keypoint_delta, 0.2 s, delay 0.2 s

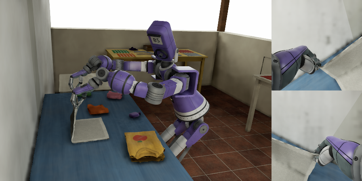R -368 521 1488, -12 96 -25, -95 -19 -27, 0, tips 15 44 122, 23 57 125, 5 54 124, -13 52 122. L -292 522 1229, -17 98 -4, 95 18 26, 0, tips 14 -48 121, 25 -54 126, 5 -53 124, -13 -49 122. Base. Camera 1560, 1 32 95, 100 -5 0

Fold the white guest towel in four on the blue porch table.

R531523511491500502491499502t504523489i497484493m500495497r500500500 L535523514491500496492498496t505481490i495515493m500505497r500499500 B500500500
